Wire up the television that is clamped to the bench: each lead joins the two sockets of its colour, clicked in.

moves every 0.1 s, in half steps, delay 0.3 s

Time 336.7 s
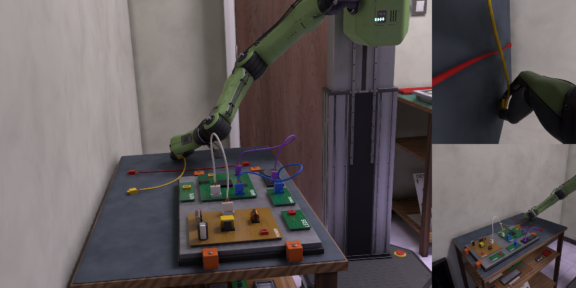C516 R463622643480562576402494479006t511532624i518561626m507545562r490543556e529548663

Rt503490500i500512500m500499505r500498504
Rt503491500i498514499m500498507r500497506
Rt503494500i497515499m500498507r500497507
Rt502498500i497509499m500500506r500499506
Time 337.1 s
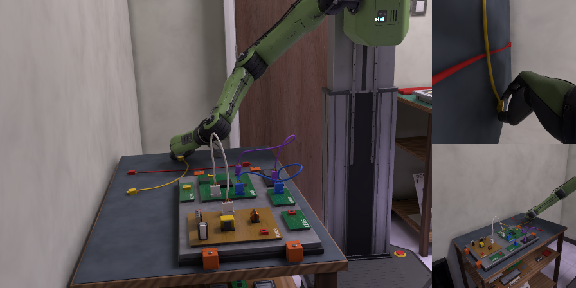C516 R464622644480562576402494479013t511526624i518564625m507544564r490543557e529548663

R500500500500500500500t502500500i498499500m499501505
Rt503500500i500495501
hold
R500498498t504500501r500500501
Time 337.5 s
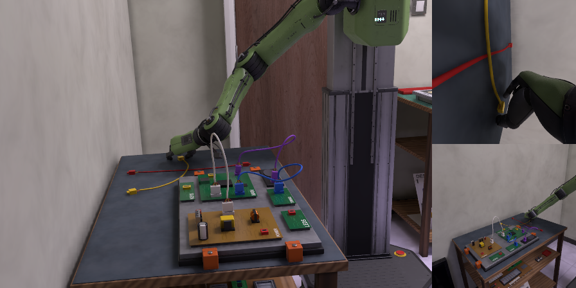C516 R463622643480562576402495479025t513521624i515579624m507543572r490540564e529548663

R503492494502500500500
R504482484
R507474479504500502500t503500500
R507466473506500503500t499500500
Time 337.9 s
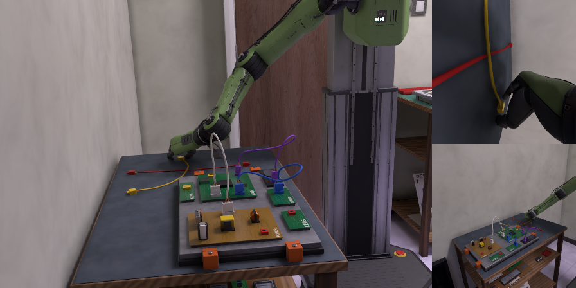C516 R464622643480562576402495479023t515521625i515574625m506544574r490540566e529548662

R509466473
R507472477504500500500
R506480485
R503488492
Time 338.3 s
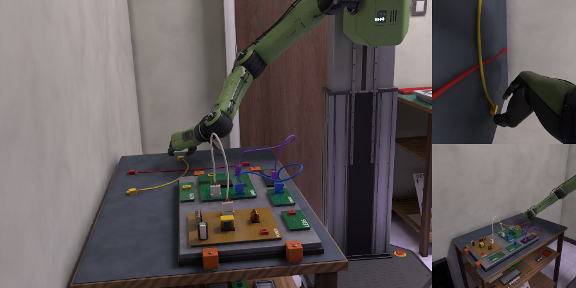C516 R465615638479559578402494479023t516521625i515574625m506544574r490540566e528547661

hold
hold
hold
R504504502502490498500
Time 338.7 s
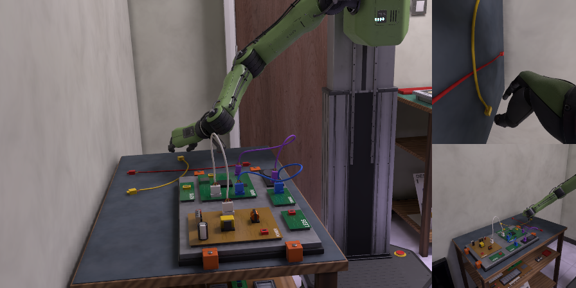C516 R466613636479558579402494479023t515521625i515574625m506544574r490540566e528546660

R505510507503478494500
R505512509505472494500
R505510509503472494500
R506508505502482496500
hold
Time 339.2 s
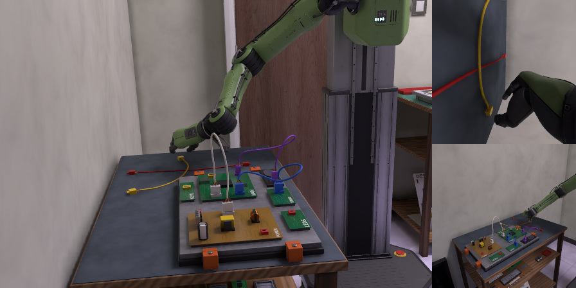C516 R466614637471557577406497467023t515521625i515574625m506544574r490540566e527544665

hold
hold
R500504504500496498500
R499508510500494498500
